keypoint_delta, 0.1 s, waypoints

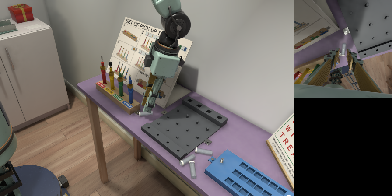R 7 587 752, -26 96 -4, 16 0 -99, 31. Camera 637, 1 59 80, 100 -1 0

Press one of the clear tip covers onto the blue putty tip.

R499499500501500500501500500
